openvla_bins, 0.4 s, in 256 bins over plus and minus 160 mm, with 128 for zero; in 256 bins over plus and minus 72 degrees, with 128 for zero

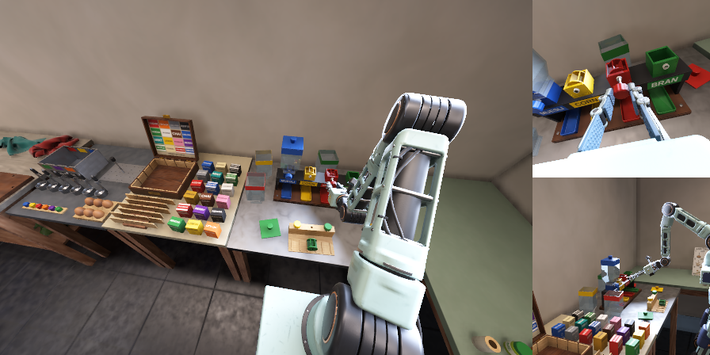R 327 40 861, 13 -29 95, 99 12 -10, 32. Base. Camera 832, 0 -68 -74

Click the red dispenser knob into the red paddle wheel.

129 122 133 128 128 128 36 128 128 128
